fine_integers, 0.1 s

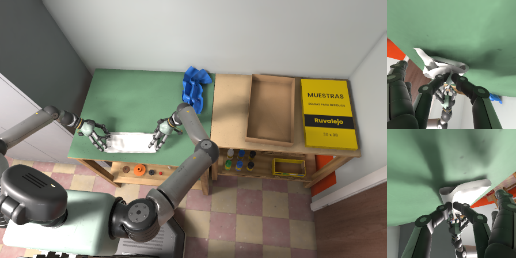R 563 -115 846, -17 69 -70, -98 -7 16, 0, tips 0 -5 146, 23 88 140, 0 9 148, -23 88 140. L 540 157 842, -6 -71 -70, 98 8 -16, 0, tips 0 8 146, 23 -88 140, 0 -7 149, -23 -89 140. Base. Camera 1 -467 2150, 42 10 -90, 10 -99 -6
56329,-11476,84613,-18244,18157,9202,0,0,-549,14552,2303,8769,13970,0,927,14781,-2303,8843,13976,54026,15673,84231,16583,19202,-8664,0,0,808,14562,2303,-8760,13976,0,-694,14906,-2303,-8858,13986,0,0,0

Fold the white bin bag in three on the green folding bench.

56292,-11483,84566,-18243,18159,9205,56,0,156,14264,2303,8773,13965,0,-111,14342,-2303,8830,13950,54028,15678,84231,16583,19202,-8666,44,0,219,14355,2303,-8764,13971,0,509,14370,-2303,-8807,13986,-5,6,0
